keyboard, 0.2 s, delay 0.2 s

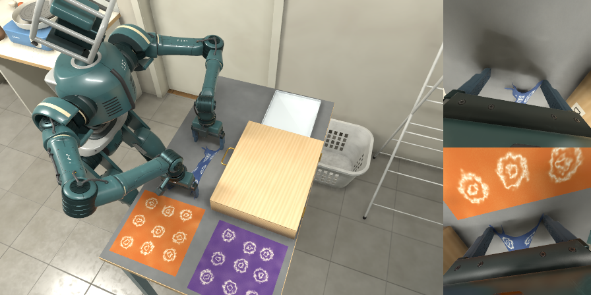R -198 1078 633, 3 100 6, -93 0 37, 105. L -104 1078 854, -2 100 -7, 92 -1 -39, 106. Base. Camera 1091, -4 79 61, 100 5 0

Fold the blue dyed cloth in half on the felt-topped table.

R> d3 w4 x4 L> a1 s3 x3
